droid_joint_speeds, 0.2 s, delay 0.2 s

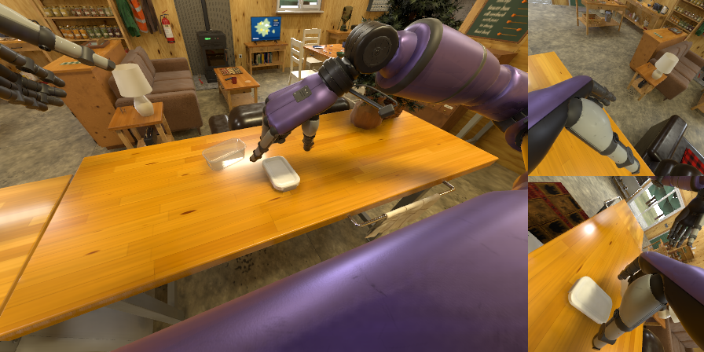R joints 96 66 -72 132 102 -63 -26, 589 -251 100, 30 -1 -95, 4 100 0, 120, tips 26 -19 216, 27 179 219, 11 76 130, -17 71 116, -38 68 104. L joints 112 46 -74 116 69 -100 148, 819 254 316, 53 -51 -68, -44 -85 30, 168, tips 26 19 216, 37 -182 218, 7 -183 219, -22 -184 213, -49 -181 180. Torso joints 393. Camera 165 -28 468, 65 -25 -72, -35 -94 1

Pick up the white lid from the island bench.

[-0.07, 0.01, -0.09, 0.06, -0.09, 0.09, -0.03, 0.33, 0.002, 0.039, 0.010, -0.003, -0.068, 0.012, 0.000, 0.000, 0.000, 0.000, 0.000, 0.000, 0.000, 0.000, 0.000, -0.04, 0.01, -0.02, 0.03, -0.03, 0.02, 0.02, 0.00, 0.000, 0.000, 0.000, 0.000, 0.000, 0.000, 0.000, 0.000, 0.000, 0.000, 0.000, 0.000, 0.000, 0.000, 0.000, 0.025]
